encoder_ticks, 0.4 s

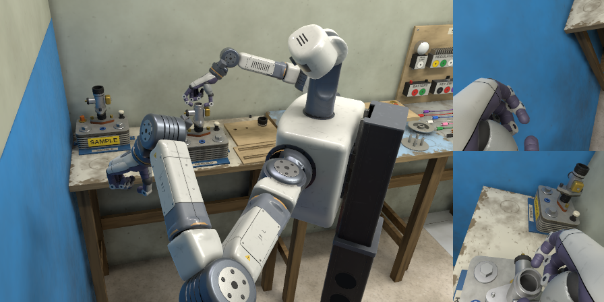R joints 71 70 -59 100 98 -64 13, 556 -299 196, -10 32 -94, 94 35 2, 25, tips 16 19 107, 17 74 108, 6 44 67, -10 41 58, -22 40 53. L joints 102 94 -66 134 94 -87 35, 375 353 293, 0 0 -100, -100 9 0, 7, tips 18 -31 107, 18 -63 108, 6 -43 74, -10 -40 66, -21 -39 60. Torso joints 651. Base. Camera -123 975 879, 34 -78 -52, -91 -42 3
2852,2843,1381,3186,3159,1324,2192,25,16,19,107,17,74,108,6,44,67,-10,41,58,-22,40,53,3212,3121,1301,3567,3113,1062,2452,7,18,-31,107,18,-63,108,6,-43,74,-10,-40,66,-21,-39,60,651,0,0,2048

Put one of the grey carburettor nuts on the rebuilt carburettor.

2865,2840,1389,3178,3165,1305,2191,24,16,19,107,17,75,108,6,43,73,-10,40,63,-21,39,59,3212,3121,1301,3567,3112,1062,2452,7,18,-31,107,18,-63,108,6,-43,74,-10,-40,66,-21,-39,59,651,0,0,2048
